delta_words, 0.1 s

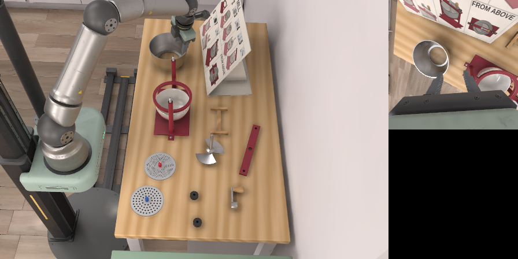R -23 1139 1196, -10 98 16, 48 19 -85, 49. Base. Camera 1350, 2 82 57, 100 -3 0

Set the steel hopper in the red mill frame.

R left 11 down 37 away 26 ccw 1 B500500500
